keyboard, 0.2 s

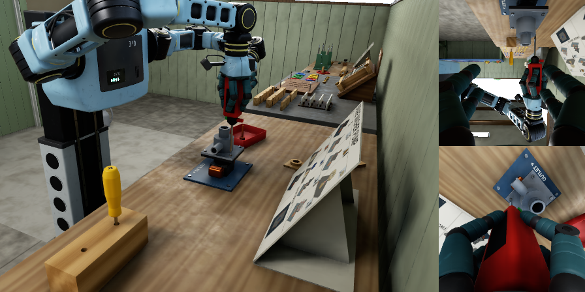R 48 240 849, 1 100 4, -35 -3 94, 17, tips 20 -16 129, 19 17 130, -19 18 130, -19 -17 130. L 61 228 1075, -37 42 -83, 91 0 -41, 80, tips 19 48 131, 19 -48 131, -19 -48 131, -19 48 131. Base. Camera 1326, 2 39 92, 100 -5 0

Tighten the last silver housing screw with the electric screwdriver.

R> f1 x15 L> x1
